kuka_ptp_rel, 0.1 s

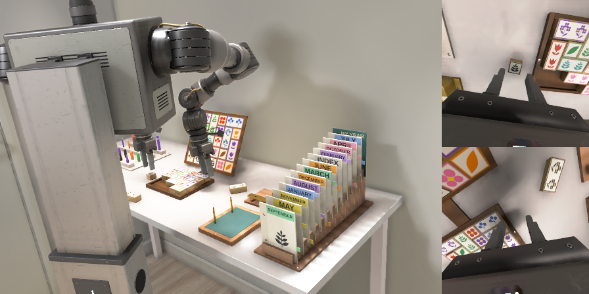R joints 79 12 -120 96 -66 -12 41, 431 -147 867, -5 -12 -99, -72 -68 12, 44. L joints 72 15 -105 79 -68 -13 -62, 510 130 863, 0 0 -100, -59 -81 0, 44. Torso joints 875. Base. Camera -890 -581 1452, 91 25 -33, 23 -97 -11

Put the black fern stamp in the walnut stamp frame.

R: PTP_REL {A1 0.18, A2 3.78, A3 -0.81, A4 1.53, A5 0.95, A6 -1.45, A7 0.62}
L: PTP_REL {A1 -0.19, A2 -0.07, A3 -0.09, A4 -0.23, A5 0.21, A6 -0.08, A7 -0.17}
